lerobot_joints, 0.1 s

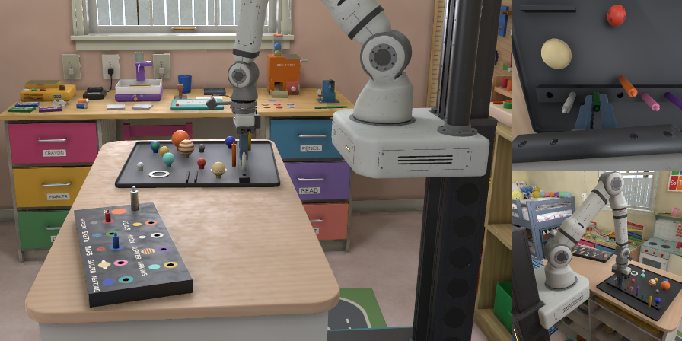R joints 24 38 133 0 9 -25, 400 -149 51, 0 0 -100, 4 -100 0, 9. Torso joints 568. Base. Camera 527 1598 553, -9 -95 -30, -100 9 1
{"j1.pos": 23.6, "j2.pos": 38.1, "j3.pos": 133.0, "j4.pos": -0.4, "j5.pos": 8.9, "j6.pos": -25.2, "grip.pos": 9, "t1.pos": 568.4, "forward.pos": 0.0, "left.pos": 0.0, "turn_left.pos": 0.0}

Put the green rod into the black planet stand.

{"j1.pos": 22.8, "j2.pos": 32.5, "j3.pos": 133.7, "j4.pos": -0.3, "j5.pos": 13.9, "j6.pos": -24.6, "grip.pos": 0, "t1.pos": 568.4, "forward.pos": -0.1, "left.pos": 0.0, "turn_left.pos": 0.0}
